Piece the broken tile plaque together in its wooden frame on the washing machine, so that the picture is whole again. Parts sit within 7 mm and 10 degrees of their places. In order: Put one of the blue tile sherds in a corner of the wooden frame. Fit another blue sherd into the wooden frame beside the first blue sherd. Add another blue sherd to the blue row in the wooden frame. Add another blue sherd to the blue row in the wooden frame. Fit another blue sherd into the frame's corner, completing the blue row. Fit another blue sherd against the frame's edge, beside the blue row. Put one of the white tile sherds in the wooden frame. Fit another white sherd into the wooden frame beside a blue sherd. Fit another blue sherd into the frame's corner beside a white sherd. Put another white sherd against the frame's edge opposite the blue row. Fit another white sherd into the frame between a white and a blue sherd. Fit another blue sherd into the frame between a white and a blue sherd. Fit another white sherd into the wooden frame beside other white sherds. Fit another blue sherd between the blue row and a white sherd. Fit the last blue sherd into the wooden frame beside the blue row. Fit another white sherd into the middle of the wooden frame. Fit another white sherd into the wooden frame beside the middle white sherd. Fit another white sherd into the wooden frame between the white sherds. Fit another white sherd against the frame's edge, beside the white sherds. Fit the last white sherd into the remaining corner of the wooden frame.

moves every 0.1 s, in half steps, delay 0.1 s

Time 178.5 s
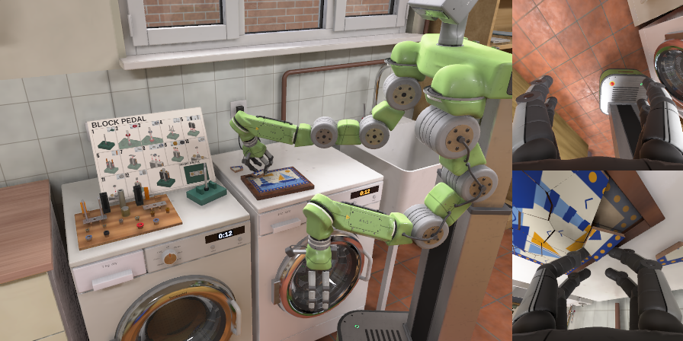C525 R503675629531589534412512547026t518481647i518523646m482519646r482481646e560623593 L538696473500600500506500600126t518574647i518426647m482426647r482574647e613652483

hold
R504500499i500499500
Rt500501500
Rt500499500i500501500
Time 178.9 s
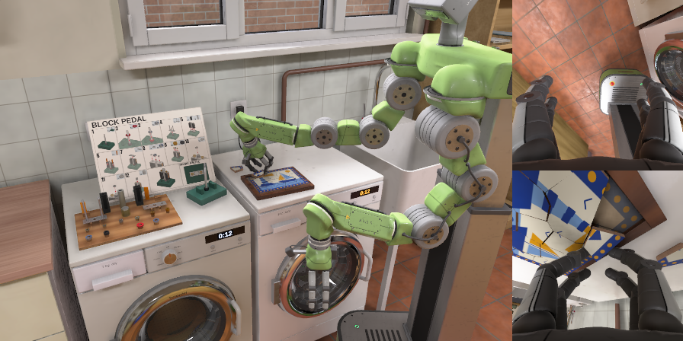C525 R503675629530589534412512546026t518481647i518523646m482519646r482481646e560624593 L539696473500600500506500600126t518574647i518426647m482426647r482574647e613652483

Rt500498500i500501500m500502500r500498500
Rt500497500i500502500m500503500r500497500
R502496499t500497500i500503500m500504500r500496500
R502490499t500493500i500506500m500505500r500495500
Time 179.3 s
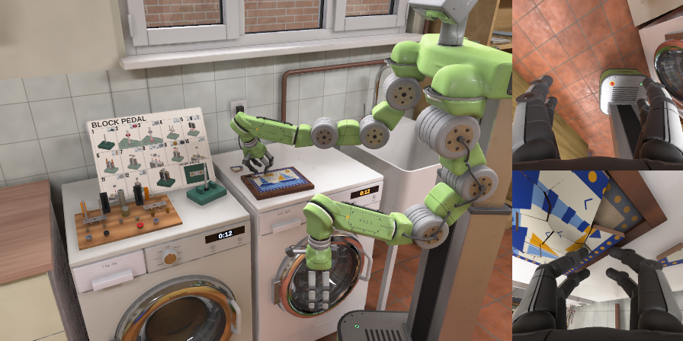C525 R503675629530589534412512547029t518479647i518525646m482521646r482479646e560624593 L538696473500600500506500600126t518574647i518426647m482426647r482574647e613652483

R502480501m500505500r500495500
R502474501t500497500i500501500m500503500r500497500
R502472499t500494500i500505500m500507500r500493500
R502476499t500490500i500509500m500511500r500489500
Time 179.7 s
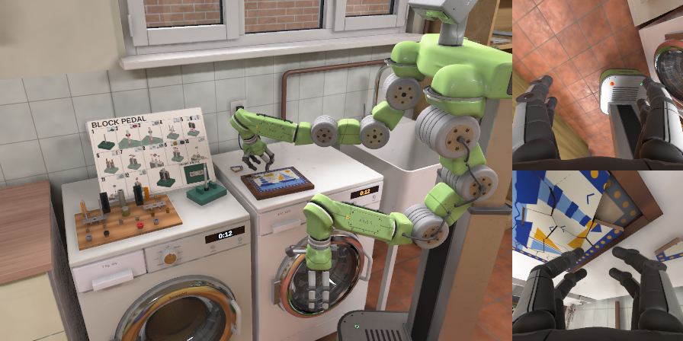C525 R503672629530589534412512546040t518473647i518529647m482526646r482474646e560622593 L538696473500600500506500600126t518574647i518426647m482426647r482574647e613652483

R502484501t500491500i500508500
R502492501i500504500
hold
hold
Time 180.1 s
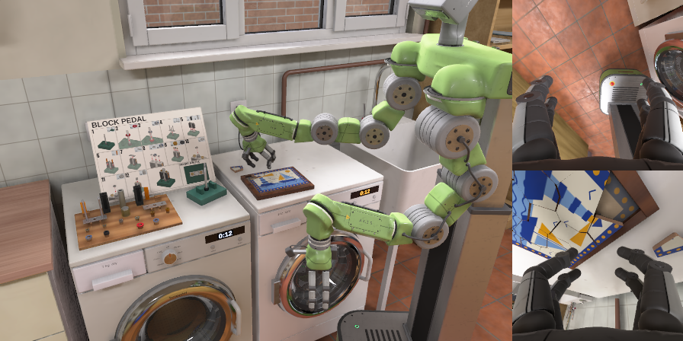C525 R503669629530589534412512546057t518464647i518537647m482536646r482464646e560620593 L538696473500600500506500600126t518574647i518426647m482426647r482574647e613652483

R502498499
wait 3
R496498505502496501500
R487498511501486502500
R465498528499466504500
R445500547498446508500
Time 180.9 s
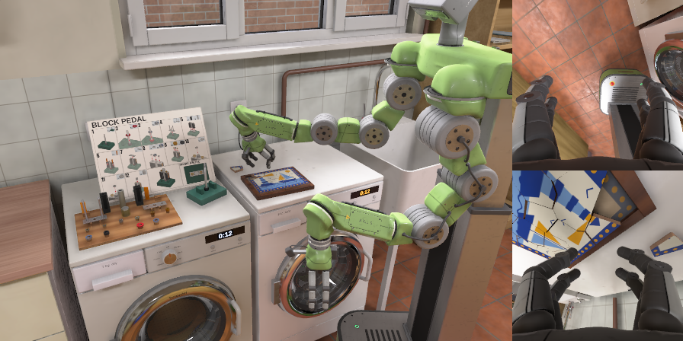C525 R502669630529589536410512543057t518464647i518537647m482537646r482464646e559620593 L539696473500600500506500600126t518574647i518426647m482426647r482574647e613652483

R426500564497428512500
R416504572496418513500
R417512568496420513500
R429524561495430511500
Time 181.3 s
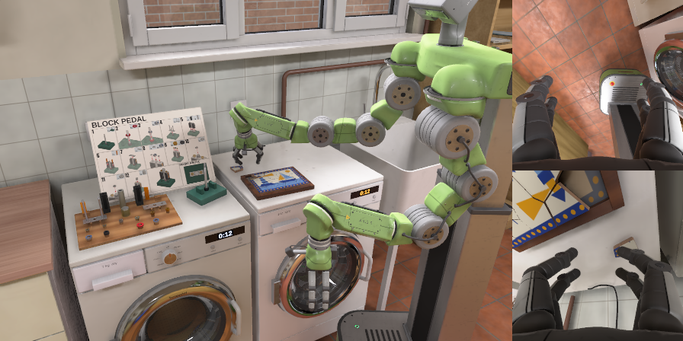C525 R487670642506591541400507499057t518464647i518537647m482537646r482463646e558624598 L538696473500600500506500600126t518574647i518426647m482426647r482574647e613652483

R453524541495452509500
R475518522498472508500
R492508506
hold
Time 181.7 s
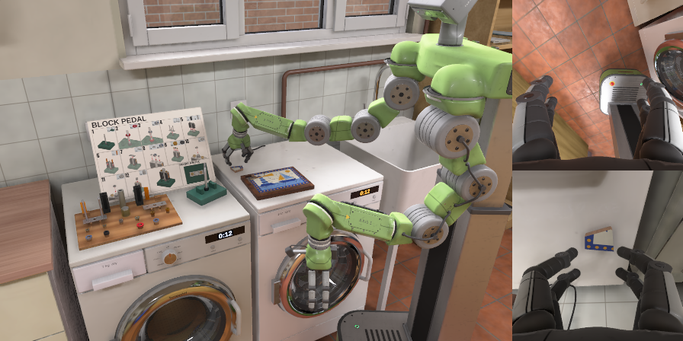C525 R475674651487592537407501464057t518464647i518537647m482537646r482463646e557624603 L538696473500600500506500600126t518574647i518426647m482426647r482574647e613652483

hold
hold
R502510499500498500500
R502522499
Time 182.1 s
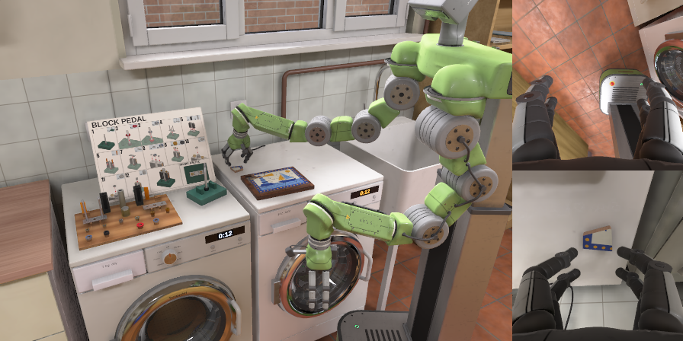C525 R475675651485592537407500462057t518464647i518537647m482537646r482463646e557625603 L539696473500600500506500600126t518574647i518426647m482426647r482574647e613652483

R502528499
R502524501t500503500i500497500m500498500r500502500
R502518501498500499500t500509500i500492500m500492500r500508500
R502510501t500512500i500488500m500488500r500512500
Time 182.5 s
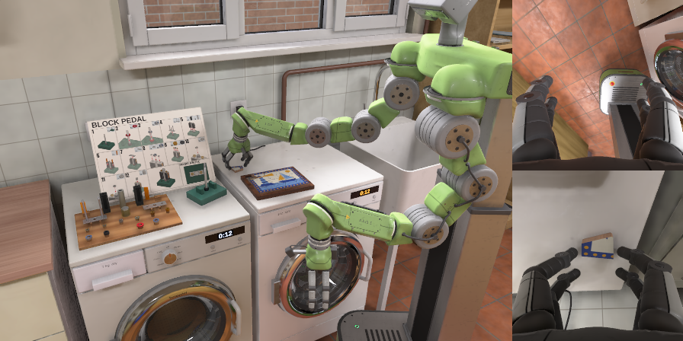C525 R475680651485592536408500461056t518464647i518536647m482536646r482464646e557627603 L538696473500600500506500600126t518574647i518426647m482426647r482574647e613652483

R502504499t500512500i500488500m500488500r500512500
Rt500499500i500501500m500489500r500511500
Rt500504498i500494498m500498499r500502499
R502504499t500510496i500485496m500493497r500507497
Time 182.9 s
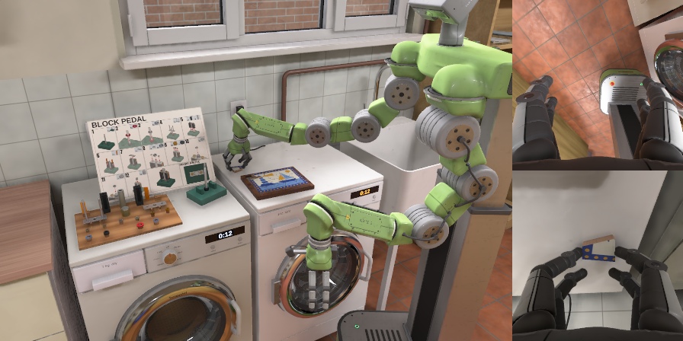C525 R475681651485592536408500462044t518472648i518532647m482524646r482476646e557627603 L539696473500600500506500600126t518574647i518426647m482426647r482574647e613652483

R502498499t500516495i500478494m500487495r500513495
R502492499i500477494
R507476498502496501500t500516496i500476494m500490497r500510497
R509458496502490501500t500512498i500483497m500501501r500499501
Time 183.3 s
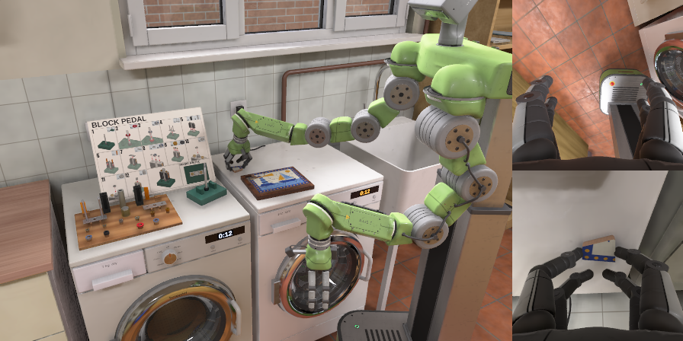C525 R475681651485592535408500461042t518473646i518531646m482513642r482488642e557627603 L538696473500600500506500600126t518574647i518426647m482426647r482574647e613652483

R522454487499472502500t500508499i500488498m500509503r500491503
R532458476498450501500i500487497m500508503r500492503
R542474460496422501500t500510497i500484496m500503501r500497501
R543484450494404500500t500512497i500482496m500497499r500503499
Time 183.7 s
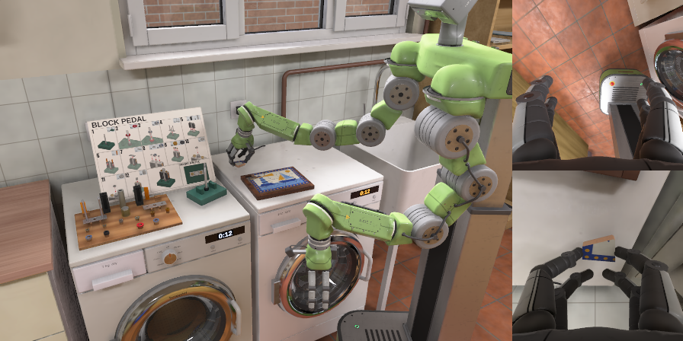C525 R478673648478592532417499445043t518472647i518532647m482516644r482484644e563630602 L538696473500600500506500600126t518574647i518426647m482426647r482574647e613652483

R540496438492394498500t500514496i500480495m500495498r500505498
R531500432492392498500t500515495i500478494m500494497r500506497
R525502426492390498500t500516495i500476494m500494498r500506498
R519504424493392496500i500476493
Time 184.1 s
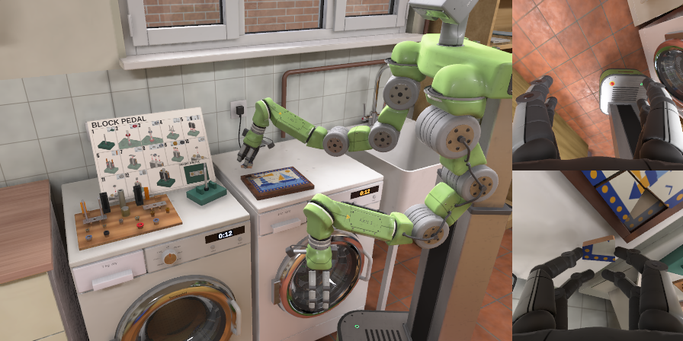C525 R485671636464593506473496404042t518473647i518531647m482512642r482488642e575636602 L539696473500600500506500600126t518574647i518426647m482426647r482574647e613652483

R510504426495402496500
R504504433497416497500
R501506452497444497500
R499504473499470498500
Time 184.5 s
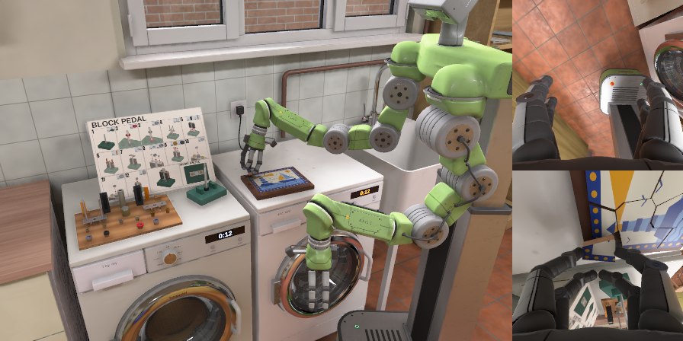C525 R488672621472594480540493409042t518473647i518531647m482508641r482492641e574633602 L538696473500600500506500600126t518574647i518426647m482426647r482574647e613652483

R499502487498488499500t500513496i500480495m500503501r500497501
R501500496t500509498i500486497m500509503r500491503
R502500501t500508498i500488497m500511503r500490503
hold
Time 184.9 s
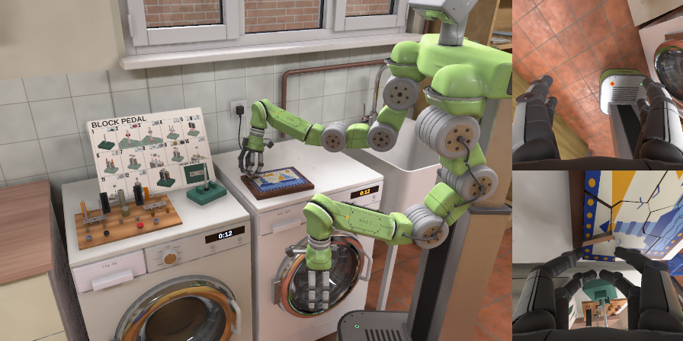C525 R488673617476594475552491415042t518473647i518531647m482511642r482489642e572631603 L538696473500600500506500600126t518574647i518426647m482426647r482574647e613652483

Ri500488498m500504501
Rt500508498
hold
hold
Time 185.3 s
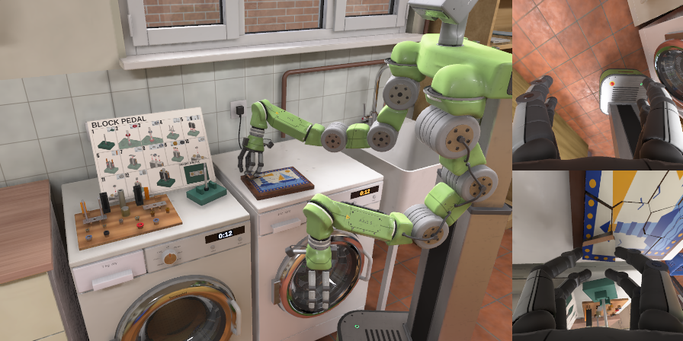C525 R488673617475594475552491415043t518473647i518532647m482519644r482482644e572631603 L539696473500600500506500600126t518574647i518426647m482426647r482574647e613652483

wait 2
R501500498501500498500
R499502498
R499504498
R501506498
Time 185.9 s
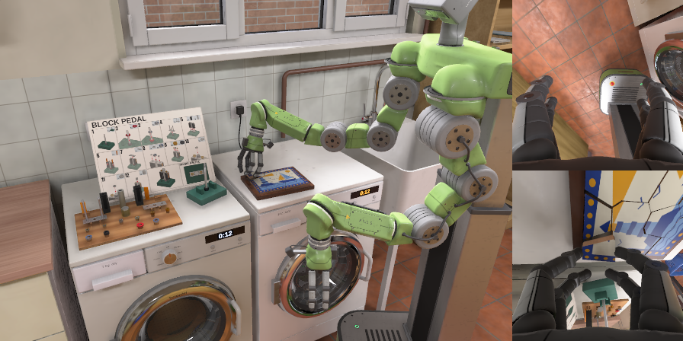C525 R488674617476594475552491415043t518472647i518532647m482519644r482482644e572631603 L539696473500600500506500600126t518574647i518426647m482426647r482574647e613652483

R502506499
R502506499
R502504499
R502502499t500506498i500490498
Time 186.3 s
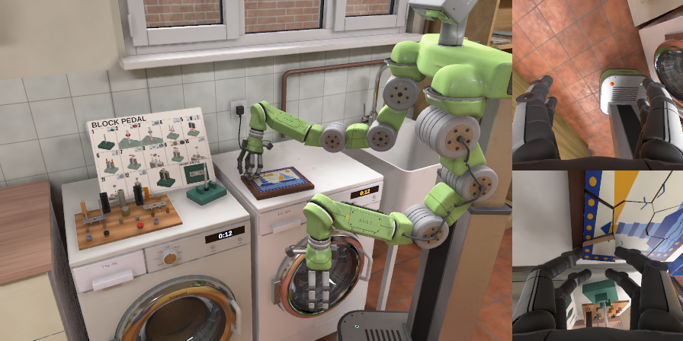C525 R487675617476594476552491415043t518472647i518532647m482519644r482482644e572632603 L539696473500600500506500600126t518574647i518426647m482426647r482574647e613652483

Rt500502500i500497500
R502500499499502502500t500499500i500501500
Rt500499500i500501500m500502500r500498500
Rt500498500i500502500m500503500r500497500
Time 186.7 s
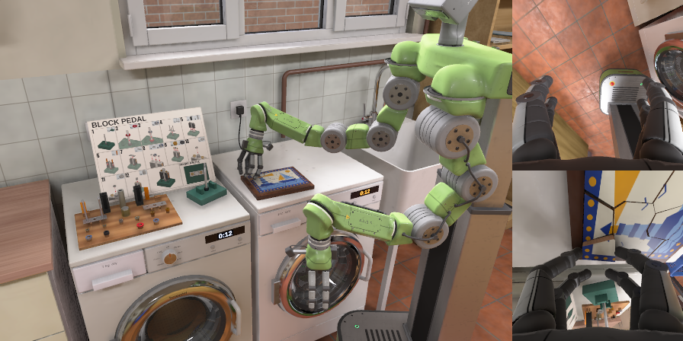C525 R487676617476594475552491415045t518471647i518533647m482519644r482482644e572632602 L538696473500600500506500600126t518574647i518426647m482426647r482574647e613652483

R502496501t500498500i500503500m500504500r500496500
R502492501t500495500i500506500m500508501r500492501
R502482501500498500500t500493500i500508500m500513502r500487502
R504472501502492499500t500499500i500501500m500508502r500492502
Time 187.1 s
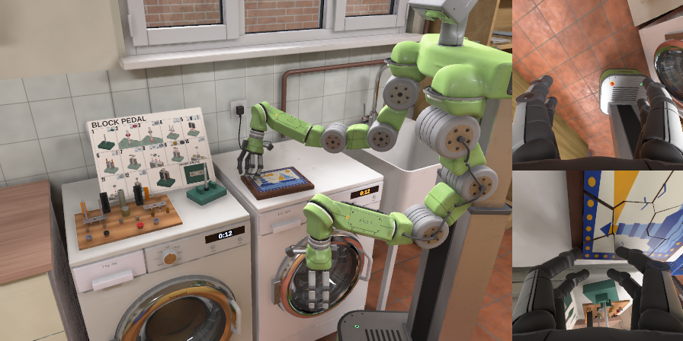C525 R487675617475594475551491415051t518468647i518536647m482523645r482478644e572632602 L539696473500600500506500600126t518574647i518426647m482426647r482574647e613652483

R509462505505478497500t500496499i500503499m500510501r500489501
R516456509508462494500t500492500i500507500m500512501r500487501e483448510 Le498502499
R525454515510446493500t500486499i500514499m500516500r500483500
R530454519513432491500t500483500i500517500m500518500r500482500
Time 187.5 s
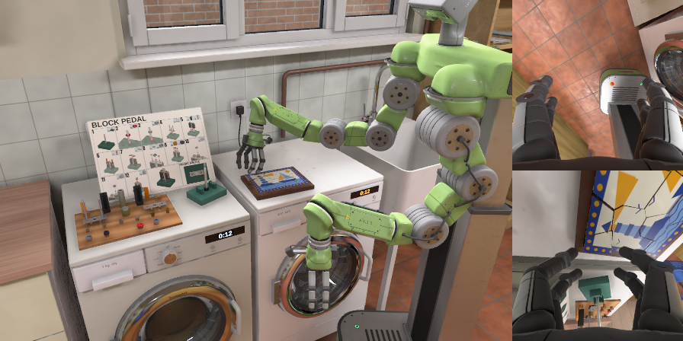C525 R489669618481595475563492423062t518462647i518541647m482536647r482464646e570626604 L539696473500600500506500600126t518574647i518426647m482426647r482574647e613652483

R533458522517426492500t500483500i500518500m500519500r500481500
R535456522518424495500t500485500i500515500m500516500r500484500
R539458523518424497500i500508500
R541456524519422499500i500502500e508460494 Le498502499
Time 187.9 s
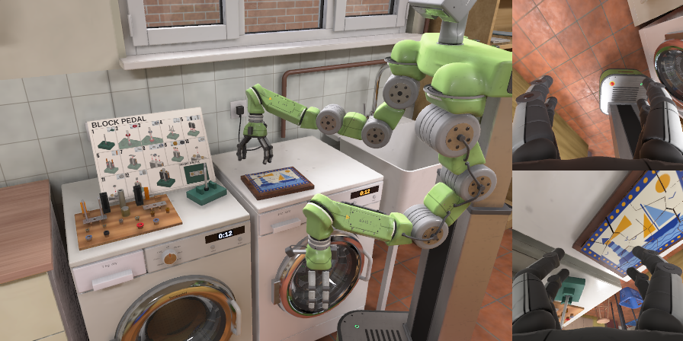C525 R496660623497598480592495461104t518441647i518561647m482558647r482442647e568613605 L538696473500600500506500600126t518574647i518426647m482426647r482574647e613652483

R541458526518422501500i500499500e515480492 Le498504499
R540460528517424505500e521488491 Le498504499
R536462527515432506500m500501500e525494492
R533468524513442506500e524500494
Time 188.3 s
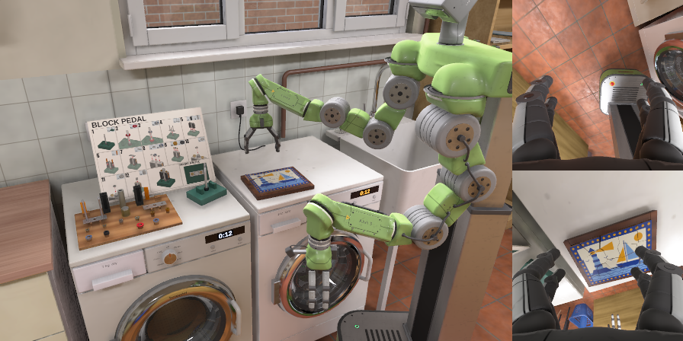C525 R504652629502600493599499514110t518437647i518563647m482562647r482438647e571607603 L539696473500600500506500600126t518574647i518426647m482426647r482574647e613653483

R523478515508460502500e516502496
R512488508504478501500
hold
hold
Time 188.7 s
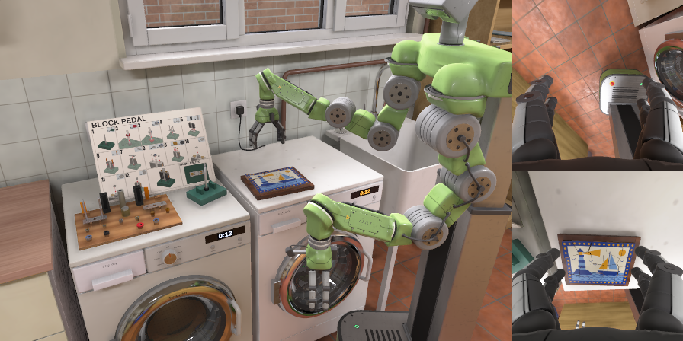C525 R508647633500600500590500543110t518437647i518563647m482563647r482438647e575607602 L539696473500600500506500600126t518574647i518426647m482426647r482574647e612653483

hold
hold
R502500499500502500500t500503500i500498500m500498500r500502500
R501500498500504500500t500505500i500496500m500496500r500504500
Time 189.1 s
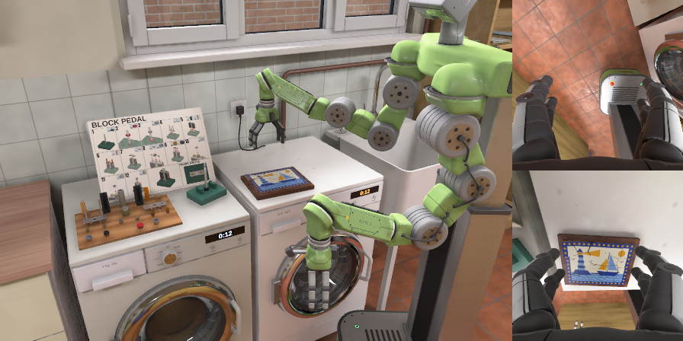C525 R508647633501600500590500543110t518437647i518563647m482563647r482438647e575607602 L538696473500600500506500600126t518574647i518426647m482426647r482574647e612653483

R495504495498512499500t500505500i500496500r500504500
R490506491496520499500i500496500m500496500r500505500
R487510488494526498500t500502500i500496500m500496500r500505500
R485510487494528498500t500502500i500496500m500496500r500505500
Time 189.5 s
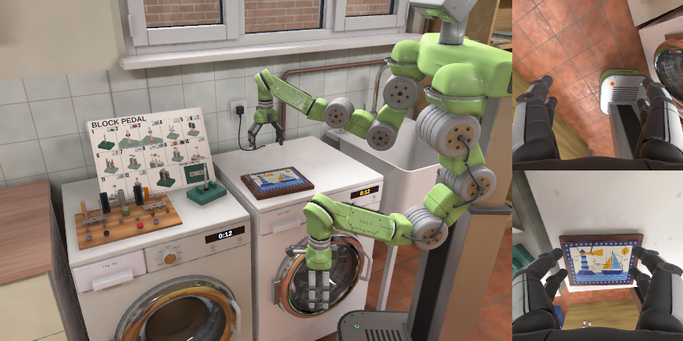C525 R507648632501600498594499534100t518442647i518559647m482558647r482443647e574608603 L539696473500600500506500600126t518574647i518426647m482426647r482574647e612653483

R483510487494530498500t500502500i500496500m500496500r500505500
R483512485492530500500t500503500i500495500m500496500r500505500e486506504
R485512486492530500500t500503500i500495500m500496500r500505500e488508505
R485512487494532500500t500503500i500495500m500496500r500505500e488512505
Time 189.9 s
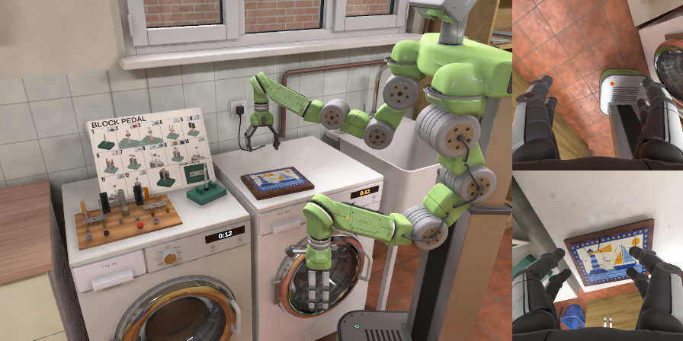C525 R503651629502600492599499514092t518445647i518553647m482554647r482449647e570609604 L538696473500600500506500600126t518574647i518426647m482426647r482574647e613653483

R485512487494532500500t500503500i500495500m500496500r500505500e489514503 Le500494500
R485512487493530502500t500504500i500495500m500496500r500505500e491514504
R485510487493530502500t500504500i500495500m500495500r500505500
R485512487493530502500t500504500i500495500m500495500r500505500
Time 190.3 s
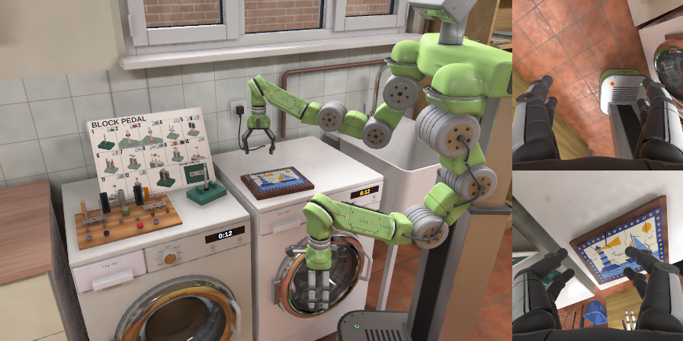C525 R499654626499599488600500491082t518449646i518548647m482549647r482454647e568611604 L538696473500600500506500600126t518574647i518426647m482426647r482574647e613652483

R484510489493530502500t500504500i500495500m500495500r500505500
R484514489493530502500t500504500i500495500m500495500r500505500
R484512489493532502500t500504500i500495500m500495500r500505500
R485512487493532504500t500503500i500495500m500495500r500505500
